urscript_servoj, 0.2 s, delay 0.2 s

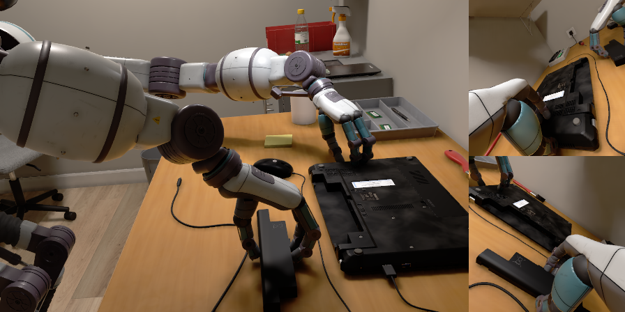R joints -10 124 27 95 85 -31 41, 844 -458 26, 0 0 -100, 100 0 0, 48, tips 22 23 153, 30 91 154, 6 92 154. L joints 116 6 -64 45 91 -49 -35, 1035 -152 43, 16 -26 -95, -47 83 -30, 39, tips 21 -27 153, 30 -85 154, 6 -87 154. Torso joints 221. Camera 822 -1090 465, -5 92 -39, 100 1 -9
servoj([-0.1746, 2.1687, 0.4742, 1.6651, 1.4866, -0.5330, 0.7145]) # right
rq_move(151) # right
set_thumb([0.022, 0.023, 0.153]) # right
set_index([0.030, 0.091, 0.154]) # right
set_middle([0.006, 0.092, 0.154]) # right
servoj([2.0200, 0.1104, -1.1239, 0.7889, 1.5945, -0.8486, -0.6194]) # left
rq_move(172) # left
set_thumb([0.021, -0.027, 0.153]) # left
set_index([0.030, -0.085, 0.154]) # left
set_middle([0.006, -0.087, 0.154]) # left
set_torso([0.221])

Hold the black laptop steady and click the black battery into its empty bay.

servoj([-0.1540, 2.1655, 0.4758, 1.6728, 1.4728, -0.5362, 0.7264]) # right
rq_move(183) # right
set_thumb([0.023, 0.043, 0.149]) # right
set_index([0.030, 0.077, 0.152]) # right
set_middle([0.006, 0.085, 0.153]) # right
servoj([2.0178, 0.1046, -1.1264, 0.7775, 1.5939, -0.8502, -0.6233]) # left
rq_move(204) # left
set_thumb([0.022, -0.031, 0.152]) # left
set_index([0.030, -0.083, 0.154]) # left
set_middle([0.006, -0.084, 0.154]) # left
